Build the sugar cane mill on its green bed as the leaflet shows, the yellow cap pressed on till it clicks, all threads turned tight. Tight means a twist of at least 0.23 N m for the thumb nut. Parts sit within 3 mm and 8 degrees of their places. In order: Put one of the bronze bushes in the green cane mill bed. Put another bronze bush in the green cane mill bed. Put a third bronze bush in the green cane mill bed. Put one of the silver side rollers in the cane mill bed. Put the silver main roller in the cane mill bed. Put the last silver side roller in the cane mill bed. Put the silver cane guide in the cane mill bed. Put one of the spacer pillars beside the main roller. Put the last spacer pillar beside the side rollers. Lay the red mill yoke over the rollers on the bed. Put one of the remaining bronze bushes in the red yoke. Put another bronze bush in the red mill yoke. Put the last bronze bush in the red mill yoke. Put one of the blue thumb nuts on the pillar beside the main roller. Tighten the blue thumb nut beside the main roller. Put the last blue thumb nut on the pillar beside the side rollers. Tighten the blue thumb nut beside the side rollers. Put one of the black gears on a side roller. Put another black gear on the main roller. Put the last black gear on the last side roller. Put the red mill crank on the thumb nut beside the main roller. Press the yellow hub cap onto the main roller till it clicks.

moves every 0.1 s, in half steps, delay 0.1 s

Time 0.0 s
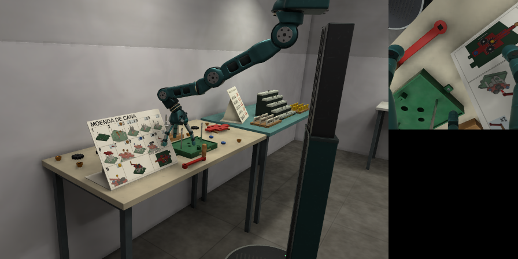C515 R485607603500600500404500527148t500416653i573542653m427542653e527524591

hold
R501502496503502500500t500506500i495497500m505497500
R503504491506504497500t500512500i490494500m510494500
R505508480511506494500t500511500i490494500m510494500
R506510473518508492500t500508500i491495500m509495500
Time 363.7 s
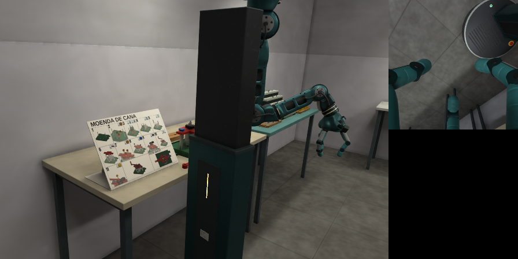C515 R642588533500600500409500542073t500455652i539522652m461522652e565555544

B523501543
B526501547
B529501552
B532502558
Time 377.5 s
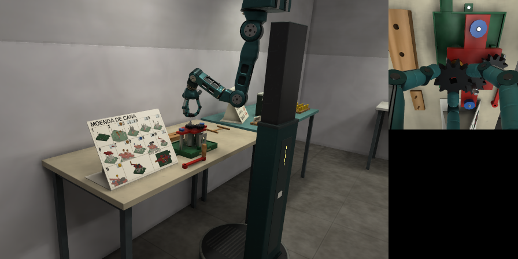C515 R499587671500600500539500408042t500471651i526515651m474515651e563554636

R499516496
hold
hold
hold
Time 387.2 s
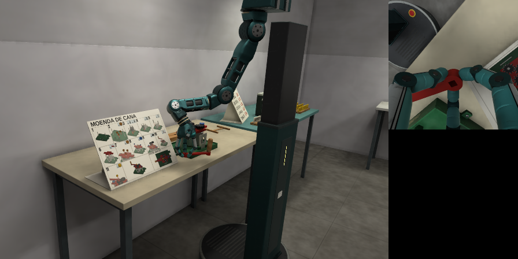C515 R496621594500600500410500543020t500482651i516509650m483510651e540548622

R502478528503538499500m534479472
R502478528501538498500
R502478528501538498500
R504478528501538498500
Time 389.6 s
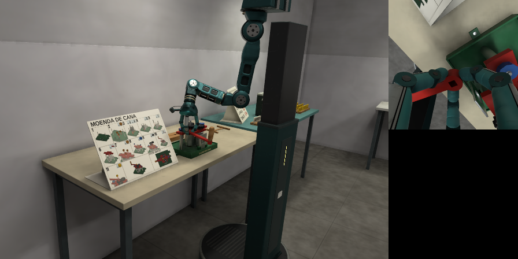C515 R498599623500600501522499598020t500482651i516509650m483510651e565555634

R502480528499536497500m534478471
R501478530499536497500m534478470
R501478530500538500500m534478470
R501478530500538500500m534478470
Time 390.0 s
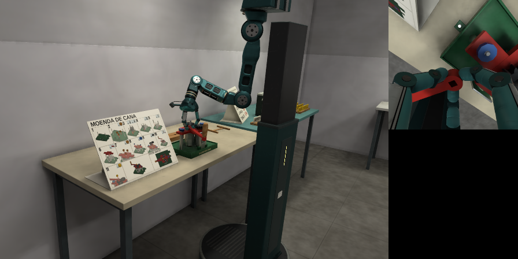C515 R498595629501600500547500588020t500482651i516509650m483510651e568555634

R504478528500538500500m534478470
R504478528500538500500m534477470
R502480528501538498500m534477470
R501480530500538500500m534477470
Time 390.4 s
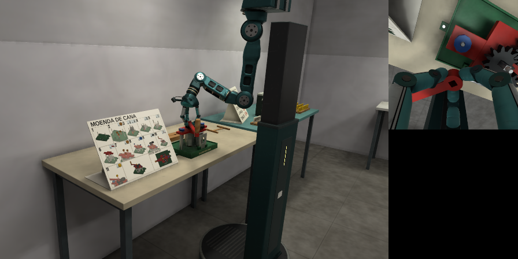C515 R499590636500600500570500571020t500482651i516509650m483510651e571555633

R501478530500538500500m534477470
R504478528500538500500m534477470
R501478530500536500500m534477470
R503480530500536500500m534477470
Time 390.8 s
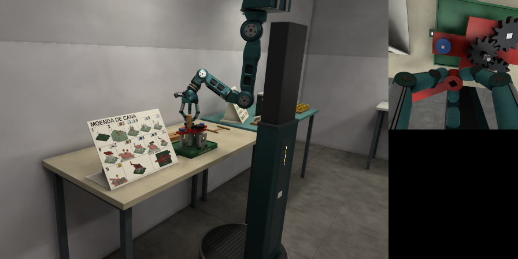C515 R499586642500600501587499548020t500482651i516509650m483510651e572555633

R502480528500538500500i470482479m534477470
R502480528500538500500i470482479m534477470
R501480530500538500500i470482479m534477470
R501482530500538500500i470482479m534477470
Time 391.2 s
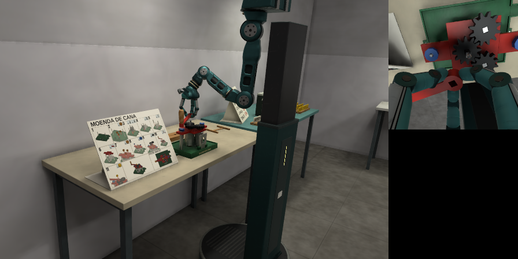C515 R499582648501600501597499523020t500482651i516509650m483510651e571555633

R502488526500536500500i470482479m534477470
R503492524499532502500i470482479m534477470
R502498520499526502500i470482479m534477470
R502504515500520500500i470482479m534477470
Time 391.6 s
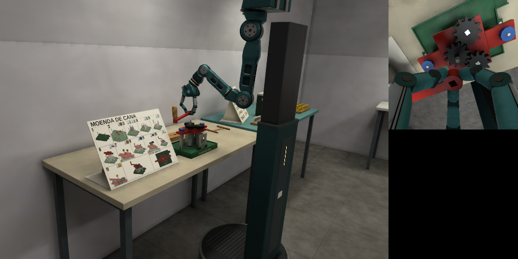C515 R500580654500600501600500497020t500482651i516509650m483510651e571555633

R501510511498514499500i470482479m534477470
R500512506497508501500t499528482i470482479m534477470
R501512503499504502500t499528482i470482479m534477469
R500510500t499528482i470482479m534477469
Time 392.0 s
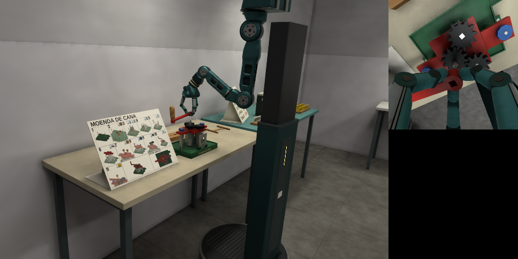C515 R500582656501600500599499488020t500482651i516509650m483510651e571555633

R501506498t499528482m534477469
Rt499528482i470482480m534477470
R500498500497500501500t499528482i470482480m534477470
Rt499528482i470482480m534476470
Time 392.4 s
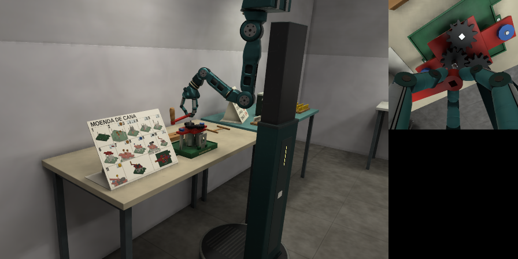C515 R500583656501600501599499488020t500482651i516509650m483510651e572555633

Rt499528482i470482479m534476469
R500500500t499528482i470482479m534476469
R500510500499498502500t499528482m534476469
R500520500499496502500t499528482i470482480m534476470
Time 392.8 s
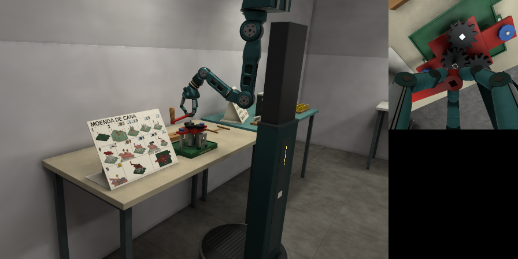C515 R500583656501600500599499488020t500482651i516509650m483510651e572555633

R500526500499496502500t499528482i470482480m534476469
R500528500497496501500i470482480m534476469
R502528501i470482480m534476469
R502526501i471482480m534476469
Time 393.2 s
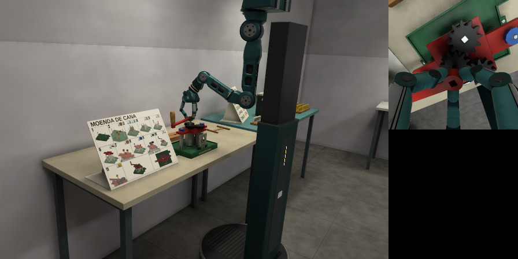C515 R500589656500600500600500491020t500482651i516509650m483510651e574555632

R501526498499500502500i471482480m534476469
R499526497i471482480m534476469
R499522497i471482480m534476469
R500514500i471482480m534476469
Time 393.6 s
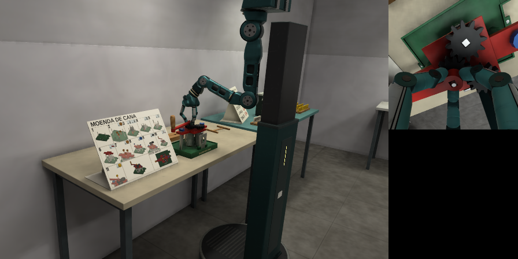C515 R500595656500600500600500491020t500483651i516509650m483510651e576555631

R500508500t499528482i470482480m534476469
Rt499528482i471482480m534476469
Rt499528482i471482480m534476469
Rt499528482i470482480m534476469
R501502498500500500500t499522487i477486486m527481479
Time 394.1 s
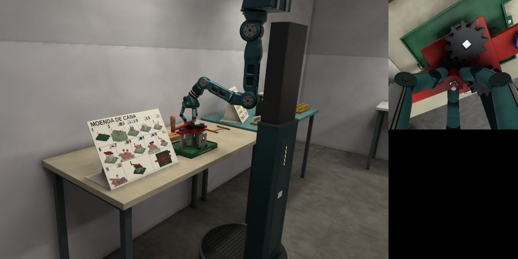C515 R500596656500600500600500491020t500483651i516509650m484510651e577555631

Rt500508497i492495497m510493495
R499500497t500499500i500500501m500500501
R498500499t500499500i501500500m499500500
Rt500499499i501500499m499501499
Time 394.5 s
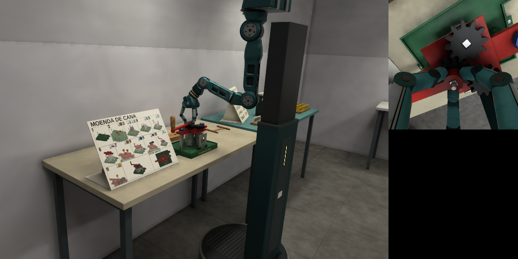C515 R500596656500600500600500491024t500481652i518510652m482510652e577555631

R500500500t500498499i501500499m498501499
R500498500t500495500i503502500m496502500
R500486500t500494501i505503501m496502501
R499470502
R496452511t500497501i502501501m498501501
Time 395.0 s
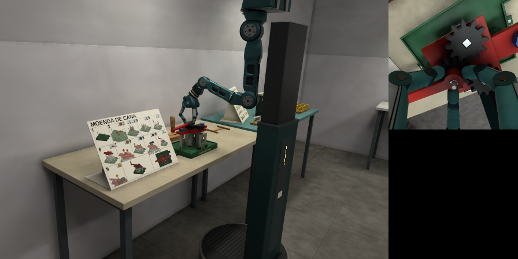C515 R500595656500600500600500491032t500476651i521512651m479512652e577555631

R494440527
R483448560500510500500
R476468589501520498500
R472492604501522498500
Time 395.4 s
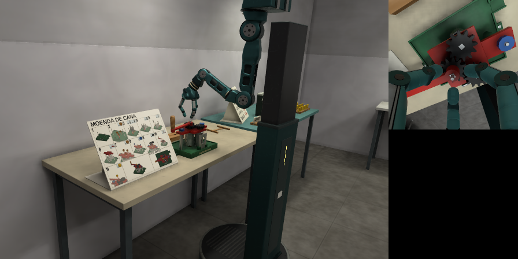C515 R498584662499600500599501488037t500473652i523513652m477513653e570555634

R470508608500520500500
R472516609500516500500
R472518609502514501500
R471520606502512501500
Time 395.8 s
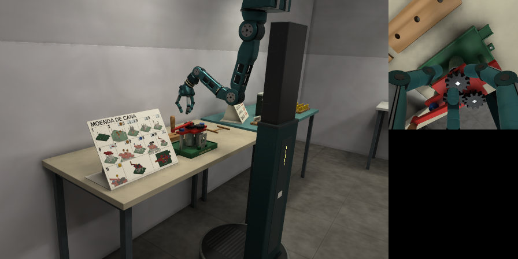C515 R492585685500600499596500474037t500473652i523513652m477513653e557553644

R471522606502510501500
R470522608502508501500
R470520608502508501500
R471520606502506501500
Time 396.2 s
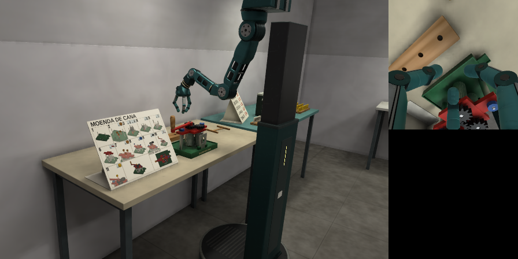C515 R486589707500600499594499466037t500473652i523513652m477513653e548548657

R473522605504504501500
R475524595
R477524579502502501500
R483522553
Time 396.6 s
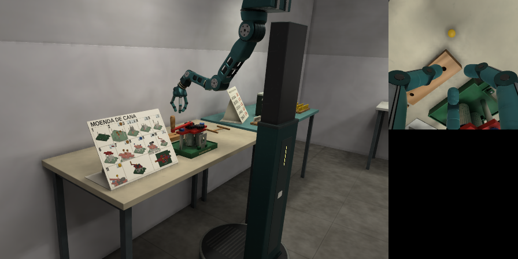C515 R480594729500600499593499463037t500473652i523513652m477513653e539537673

R490520531
R496514511
hold
hold
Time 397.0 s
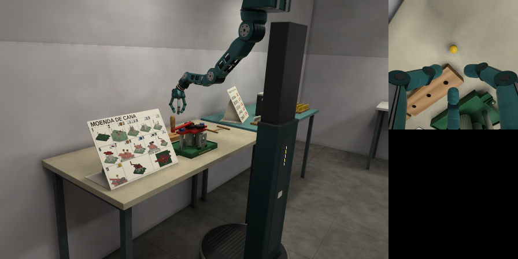C515 R478598737500600499593499462037t500473652i523513652m477513653e535530680

hold
hold
R500504500
R500516500e501516498
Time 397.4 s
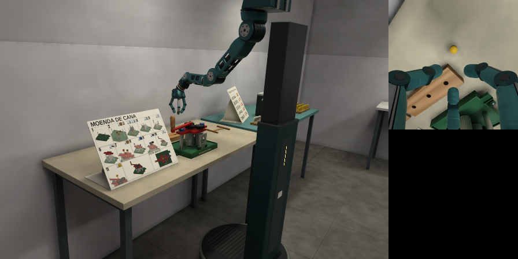C515 R478598737500600500593500462037t500473652i523513652m477513653e535531680

R500530500e501534498
R500544500e500544500
R498554499e500542500
R498552499e500542500
